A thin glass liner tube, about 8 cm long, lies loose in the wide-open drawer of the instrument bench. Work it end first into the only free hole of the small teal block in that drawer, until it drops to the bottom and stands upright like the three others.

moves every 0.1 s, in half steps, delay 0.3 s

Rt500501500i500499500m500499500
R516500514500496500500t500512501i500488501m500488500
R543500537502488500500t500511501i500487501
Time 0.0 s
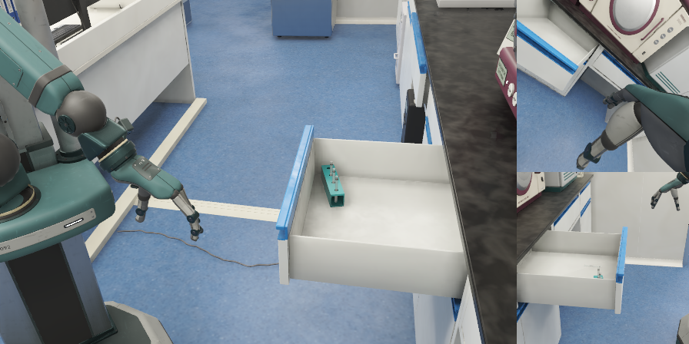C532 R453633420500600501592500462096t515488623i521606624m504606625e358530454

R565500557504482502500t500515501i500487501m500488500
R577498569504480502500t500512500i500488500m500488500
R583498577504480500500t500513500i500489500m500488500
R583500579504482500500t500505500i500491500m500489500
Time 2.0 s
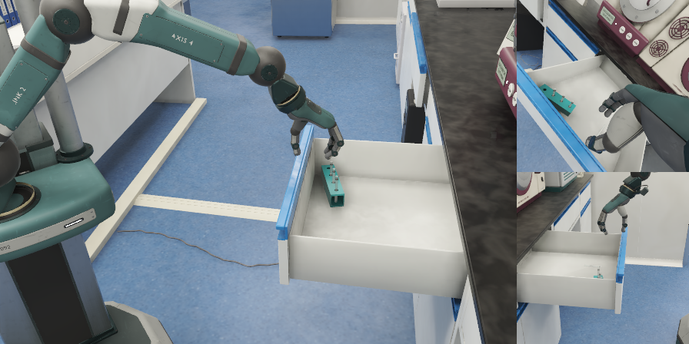C532 R526637485491599510600509502052t515513624i521580625m504580625e418551461

R557552549502498500500
R536550529
R516534514
R506516504
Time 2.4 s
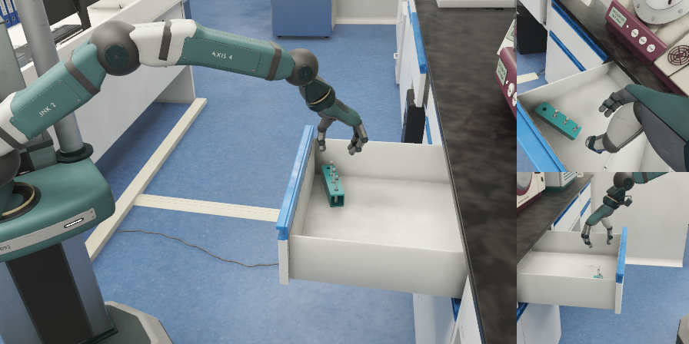C532 R541644499489599511599511504052t515513624i521580625m504580625e432569468

hold
hold
R500500500
hold
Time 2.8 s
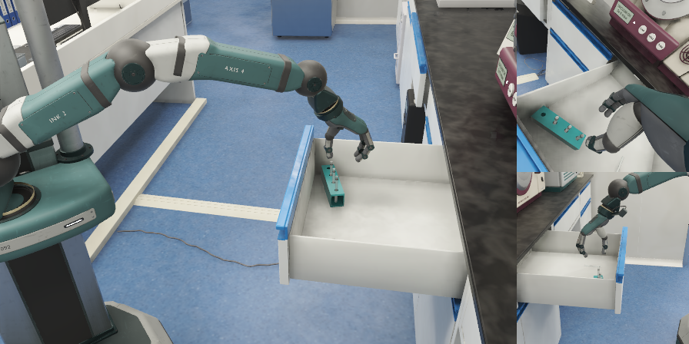C532 R544650502489599512599511505052t515513624i521580625m504580625e437578470

hold
R498502500
R492520506500500502500
R486542510500498502500
R486562512
R490572508
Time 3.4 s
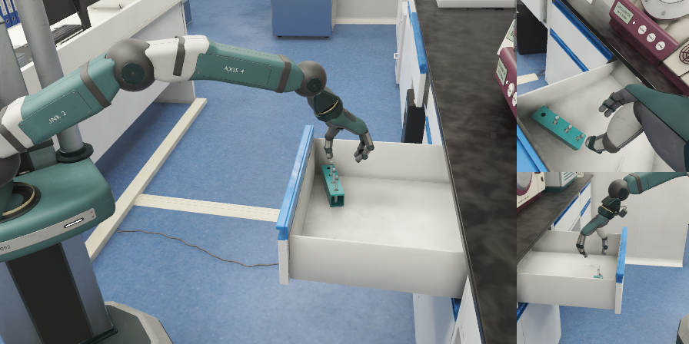C532 R544651502489599512599510505052t515513624i521580625m504580625e437578470

R492576506
R494574504
R496566502
R498554500
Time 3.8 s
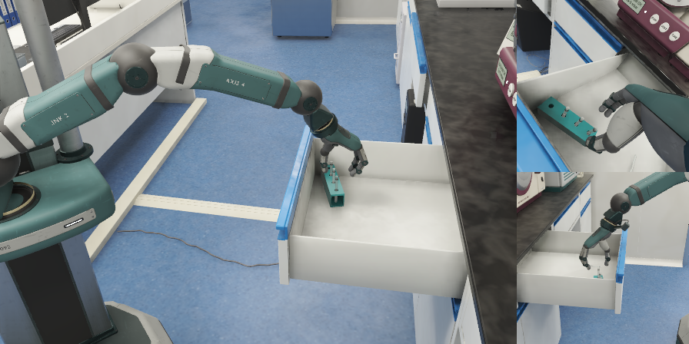C532 R542664504488599512599511506052t515513624i521580625m504580625e438580471

R500538500
R500524500
R500512500
hold
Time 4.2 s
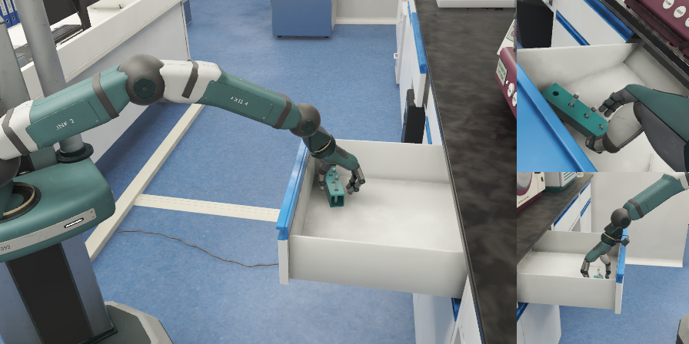C532 R541677504488599512599511506052t515513624i521580625m504580625e440586472

hold
Rt501506500i500495500m500495500
hold
Ri500495500
Rt500504500i500495500m500495500
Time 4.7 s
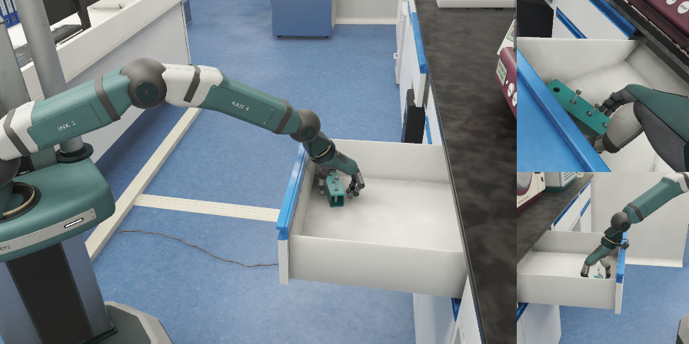C532 R541679504488599512599511506052t515513624i521580625m504580625e441588472

Rt500503500i500495500m500495500
Rt500503500
Rt500503500i500496500m500495500
Rt500504500i500496500m500495500
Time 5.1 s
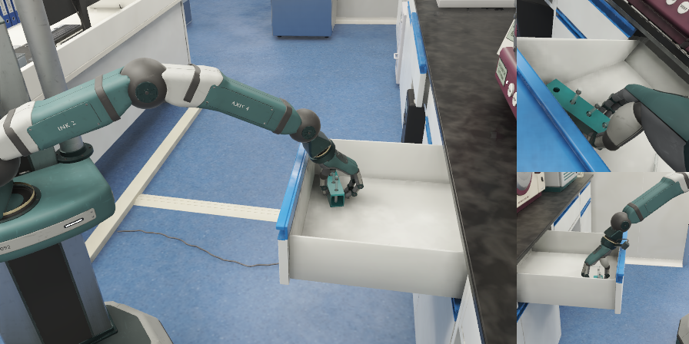C532 R541679504488599512599511506039t515519624i521574625m504574625e441588472

Ri500496500
Rt499500500i500501500m500499500
Rt500503500i500499500
hold
